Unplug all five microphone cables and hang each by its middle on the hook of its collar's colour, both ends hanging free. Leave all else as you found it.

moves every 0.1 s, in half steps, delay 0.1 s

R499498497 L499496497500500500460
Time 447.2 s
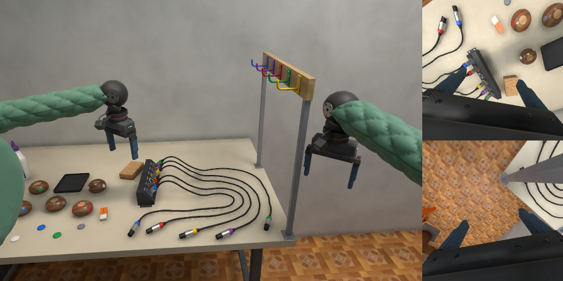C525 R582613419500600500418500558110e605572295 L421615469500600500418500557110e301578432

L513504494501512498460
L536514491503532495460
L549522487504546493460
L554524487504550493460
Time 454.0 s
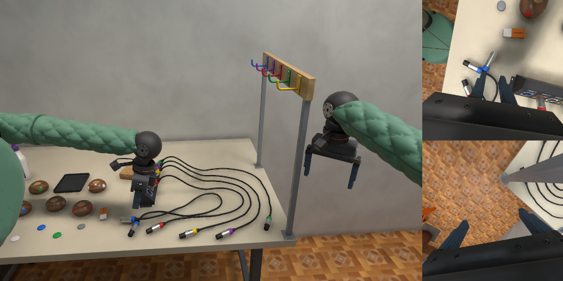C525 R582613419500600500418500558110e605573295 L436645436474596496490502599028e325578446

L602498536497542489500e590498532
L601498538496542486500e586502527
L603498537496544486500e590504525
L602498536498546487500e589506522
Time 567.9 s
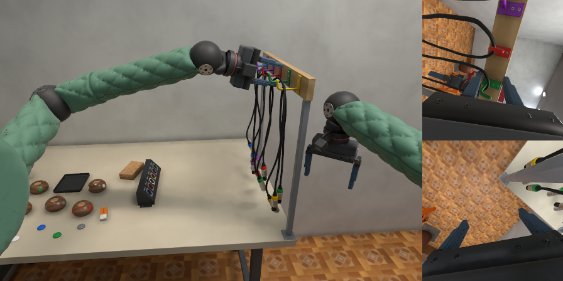C525 R582613419500600500418500558110e605573295 L548543450595526518526403502045e375563454

L452498491
L436496490e450508499
L432496490e446508496
L428496493e443508494
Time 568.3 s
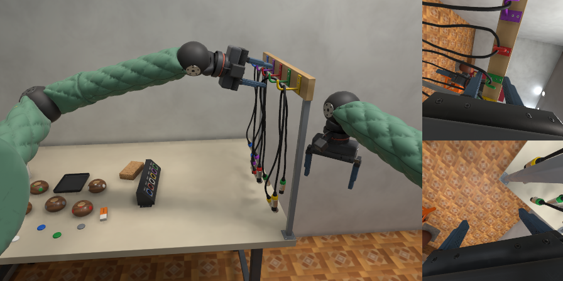C525 R582613419500600500418500558110e605573295 L540543449595526518526403502045e367563454

L427498502500500504535
L419496515500500507500
L410496526498500511500
L409494537499500513500
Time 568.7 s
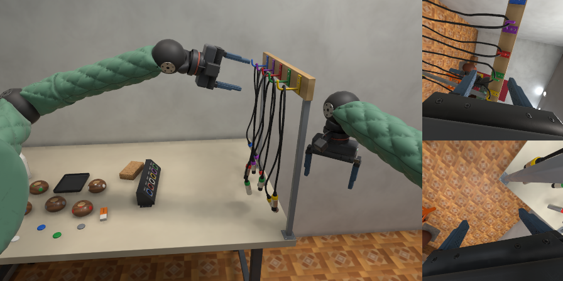C525 R582613419500600500418500558110e605573295 L523543450594528518528404502068e351564452

L410494540499502513500e437510484
L409494542499502513500e438512483
L410494543499500513500e446516485
L411494541499500513500e449516484
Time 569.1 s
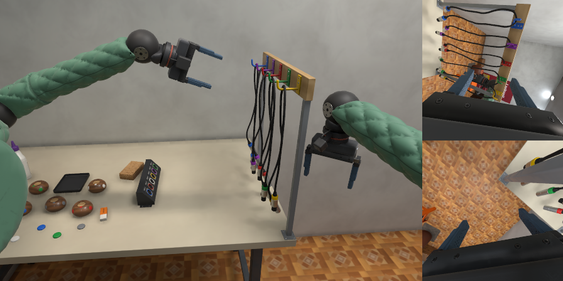C525 R582613419500600500418500558110e605574295 L500542460591538518538408503080e335566447

L422492535500500512500
L437494528500500512500
L459496518
L482496508
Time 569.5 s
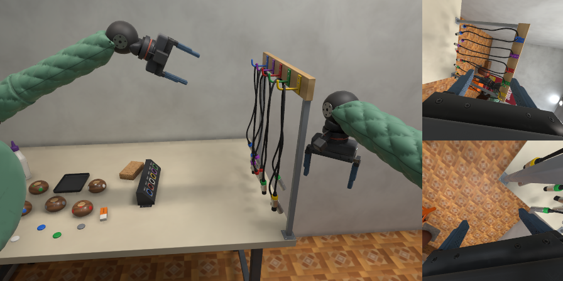C525 R582613419500600500418500558110e605574295 L485542468588545518545411503080e323569443

hold
hold
hold
L500496496
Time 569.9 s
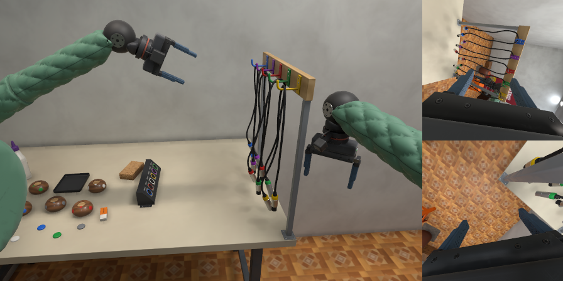C525 R582613419500600500418500558110e605574295 L483542469587546517546411503080e322570443

hold
hold
L504494493
hold
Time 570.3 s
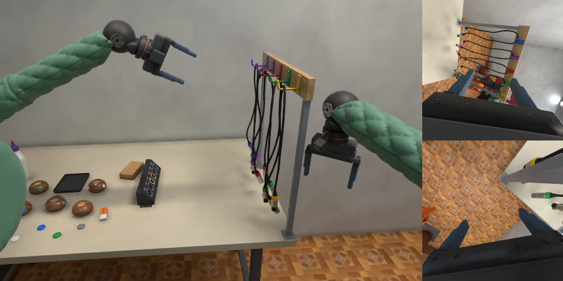C525 R582613419500600500418500558110e605574295 L483541469587546518546411503080e322570443

hold
hold
hold
hold
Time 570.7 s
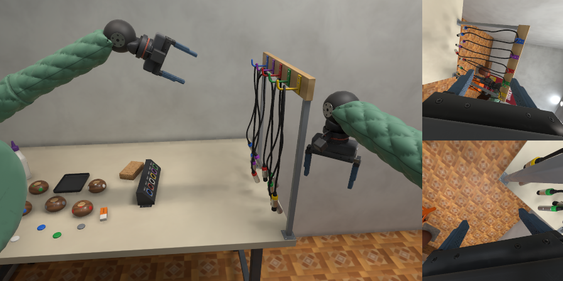C525 R582613419500600500418500558110e605574295 L483541469587546517546411503080e322569443

hold
hold
hold
hold
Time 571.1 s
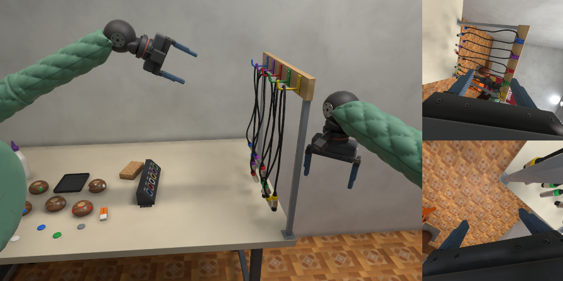C525 R582613419500600500418500558110e605574295 L483541469587546517546411503080e322569443

hold
hold
hold
hold
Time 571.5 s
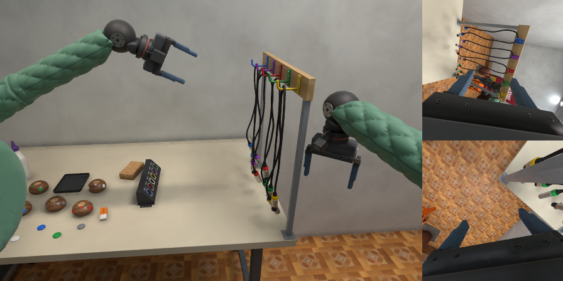C525 R582613419500600500418500558110e605574295 L483541469587546517546411503080e322569443

hold
hold
hold
hold
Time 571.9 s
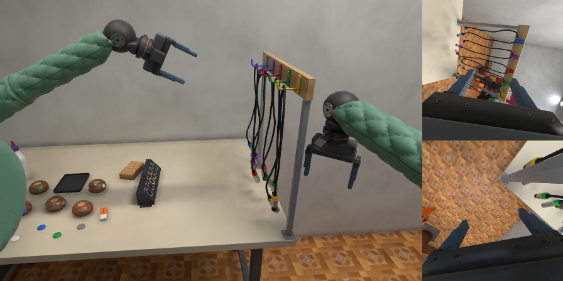C525 R582613419500600500418500558110e605574295 L483541469587546517546411503080e322569443

hold
hold
hold
hold
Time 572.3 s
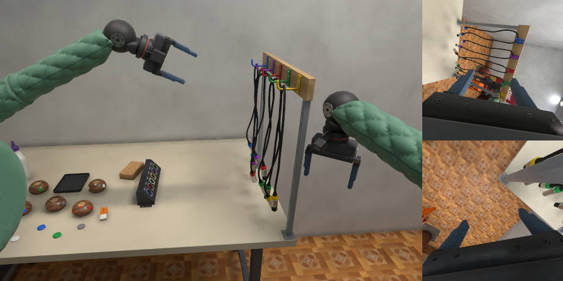C525 R582613419500600500418500558110e605574295 L483541469587546517546411503080e322569443

hold
hold
